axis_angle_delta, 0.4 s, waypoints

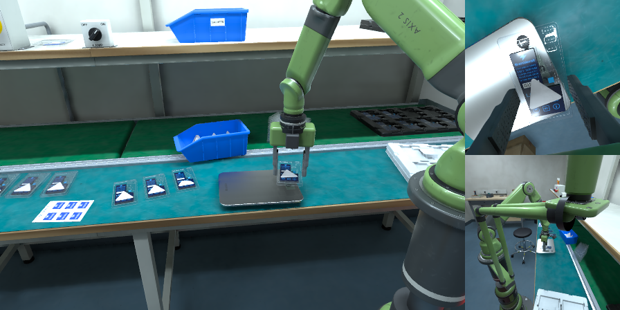R 376 -92 58, -1 0 -100, -86 -51 1, 66. Camera 23 581 490, 57 -69 -45, -78 -63 -2

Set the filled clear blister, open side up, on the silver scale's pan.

position: 6.5 6.2 -0.8; rotation: 0.01 -0.02 1.00 11.1; gripper: 6.4
